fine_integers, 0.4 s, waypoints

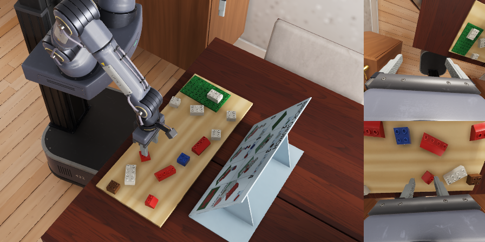R 419 -355 75, 0 0 -100, -16 -99 0, 48. L 478 203 247, 0 0 -100, 0 -100 0, 110. Base. Camera 797 -1137 1391, -20 56 -81, 93 36 3
41863,-35525,7481,-31297,2567,2,4755,47752,20331,24670,31410,-3,-34,11000,0,0,0

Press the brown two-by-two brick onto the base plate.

36211,-50719,6039,-31327,1896,35,4755,47749,20288,24677,31413,-2,-17,11000,-5,-5,-3
